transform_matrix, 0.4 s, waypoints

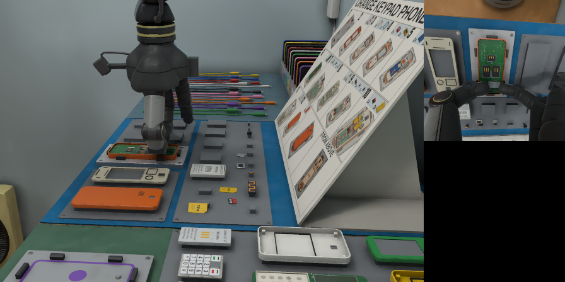R 731 -85 23, 1 5 -100, 0 100 5, 16, tips 0 -21 158, 30 122 160, 0 18 160, -30 116 164. Camera 866 -776 293, -7 93 -35, 100 7 0
matrix: -1.000 -0.001 0.007 0.731 -0.001 0.999 0.052 -0.085 -0.007 0.052 -0.999 0.023; gripper: 0.016; thumb: 0.000 -0.021 0.158; index: 0.030 0.122 0.160; middle: 0.000 0.018 0.160; ring: -0.030 0.116 0.164

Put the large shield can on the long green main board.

matrix: -1.000 -0.001 0.004 0.731 -0.001 0.999 0.051 -0.085 -0.004 0.051 -0.999 0.020; gripper: 0.014; thumb: 0.000 -0.020 0.158; index: 0.030 0.122 0.159; middle: 0.000 0.017 0.160; ring: -0.030 0.122 0.159
